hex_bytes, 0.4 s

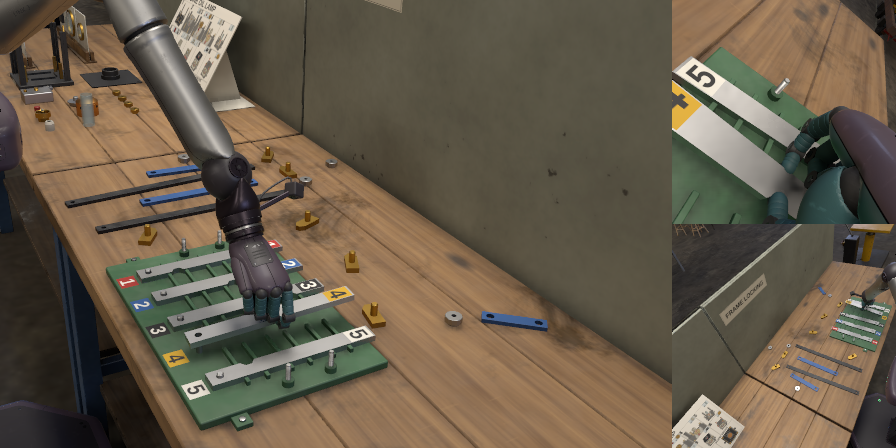R -65 660 965, 4 100 3, 51 0 -86, 9, tips 18 29 108, 19 60 109, 7 45 62, -10 42 56, -22 42 51. Base. Camera 702, 2 45 89, 100 -5 0

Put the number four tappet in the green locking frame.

80280485D800800800FEB7E98027FD800800800800800800800800800800800800800800800
